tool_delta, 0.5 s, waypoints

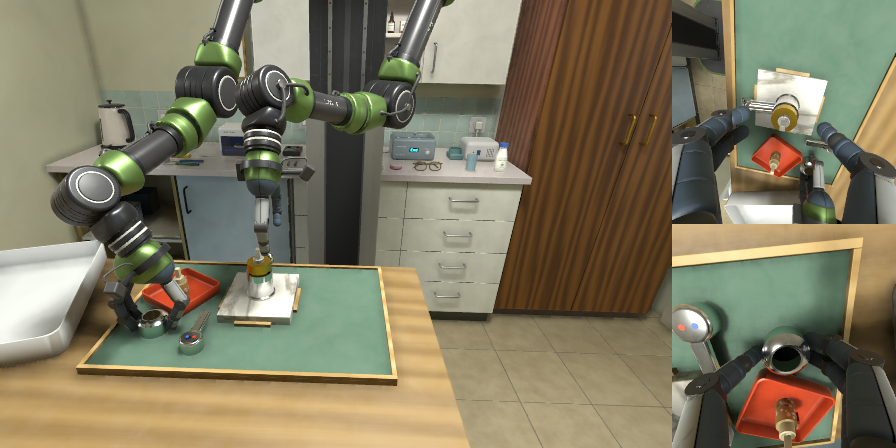R -309 433 518, -6 100 0, -100 -6 3, 44, tips 0 -31 146, 12 30 147, -12 31 147. L -117 300 601, -1 100 10, 3 10 -99, 74, tips 0 46 146, 12 -45 147, -12 -46 147. Base. Camera 1343, 1 43 91, 100 -2 0

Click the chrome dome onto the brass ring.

R500501482500500500481t500534485i500473491m500473491 L619504489500497463501t500501500i500500500m500501500 B500500500
